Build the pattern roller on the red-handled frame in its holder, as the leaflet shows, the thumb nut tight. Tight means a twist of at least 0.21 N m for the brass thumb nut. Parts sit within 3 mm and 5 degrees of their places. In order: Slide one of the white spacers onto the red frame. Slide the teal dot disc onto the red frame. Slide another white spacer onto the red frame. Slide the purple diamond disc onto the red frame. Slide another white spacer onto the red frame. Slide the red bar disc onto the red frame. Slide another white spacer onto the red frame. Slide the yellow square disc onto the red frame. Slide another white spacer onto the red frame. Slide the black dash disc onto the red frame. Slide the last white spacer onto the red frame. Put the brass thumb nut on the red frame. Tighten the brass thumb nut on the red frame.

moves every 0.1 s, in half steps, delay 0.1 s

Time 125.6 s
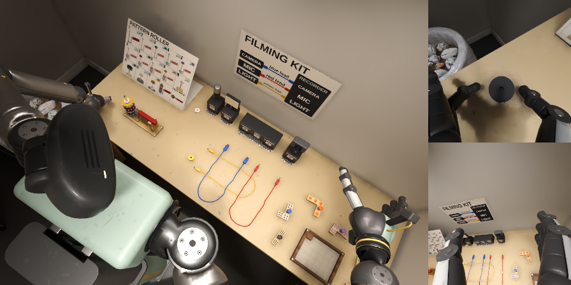C567 R602657283538539584586520453126t500425645i523574647m500574647r477574647e529658169 L362798427473577558594508532067t500543642i523397629m500458643r477398629e335678371

hold
hold
hold
L498504502
L498510504
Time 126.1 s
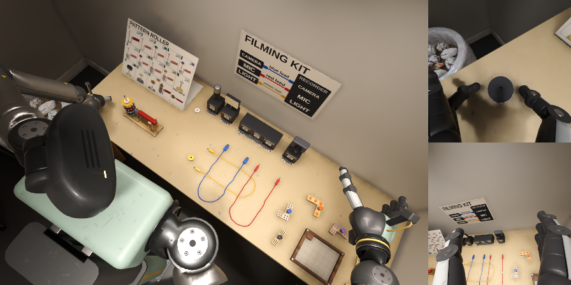C567 R603657283538539584586520453126t500425645i523574647m500574647r477574647e529658169 L363798427473577558594508532067t500543642i523397629m500458643r477398629e335678371

L498518502
L498520500t500498498m500502498
L498522498t500494493m500505493
L498520498t500491489m500508489
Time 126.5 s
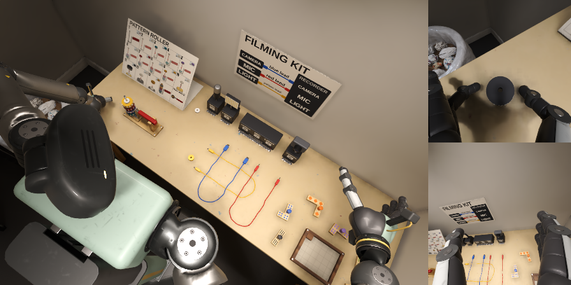C567 R603657283538539584586520453126t500425645i523574647m500574647r477574647e529658169 L363801428473577558594508532066t500543641i523397629m500459643r477398629e337680372

L498514498t500490490m500509490
L498508500t500492493m500509494
Lt500496500m500500501
Lt500502507i500501501m500504501r500502502
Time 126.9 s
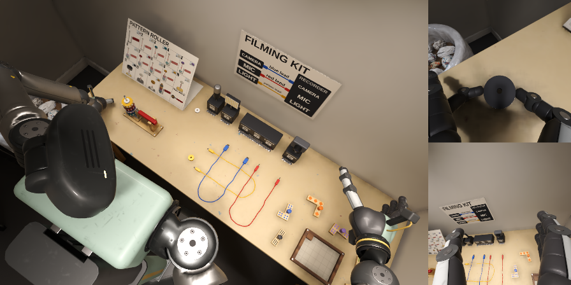C567 R603657283538539584586520453126t500425645i523574647m500574647r477574647e529658169 L362805428473577558594508532050t500534631i523397629m500467632r477398629e339682374

Lt500502508i500505504m500509500r500506505
Lt500501506i500508506m500511498
L498500498t500498503m500511494r500506505
L498500500t500495497i500506505r500506505
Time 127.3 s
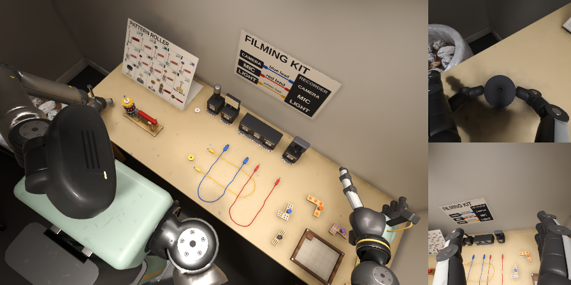C567 R603657283538539584586520453126t500425645i523574647m500574647r477574647e529658169 L362804428474577558594508532050t500535636i523402633m500468634r477402633e339682373

L500494502i500507504m500508495r500506505
L502478502500502500500i500507504m500507497r500506504
L506456498i500507504m500506498
L516428493500506500500t500493497i500507504r500503502
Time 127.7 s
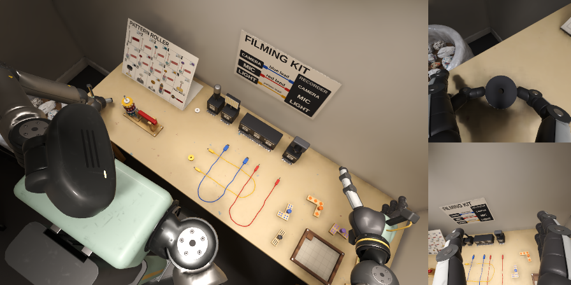C567 R602657283538539584586520453126t500425645i523574647m500574647r477574647e529658169 L363802428474577558595508532049t500536636i523411639m500470631r477409639e337680372

L531406487500510500500i500507504r500505503
L541396484500514500500i500507504
L549400484502518500500
L553406484502518502500
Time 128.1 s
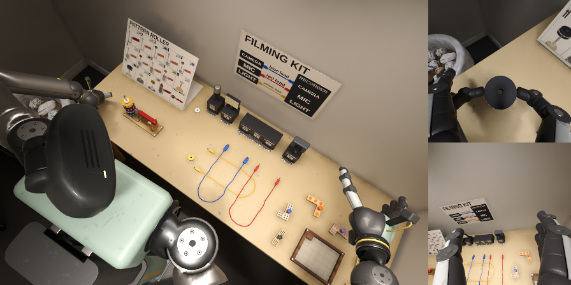C567 R602657283538539584586520453126t500425645i523574647m500574647r477574647e529658169 L369784426478577560597508525049t500536634i523419643m500469631r477414642e329673365

L557408482500518502500t500494499i500502501m500507499r500502501
L563412481500522500500
L571422477500524500500
L581440472500528500500i500501500r500502501
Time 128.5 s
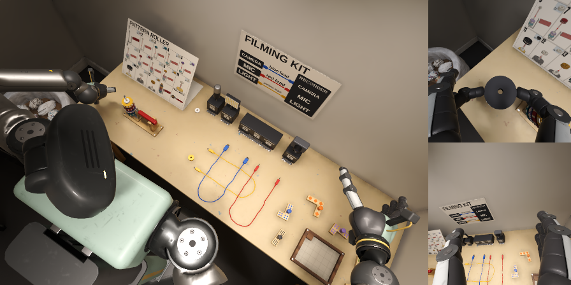C567 R603657283538539584586520453126t500425645i523574647m500574647r477574647e529658169 L382764422487577563599508510049t500535634i523421645m500469631r477416643e325669360

L587458470500530500500
L581486474500528500500
L567506479500522500500
L549516484500516500500
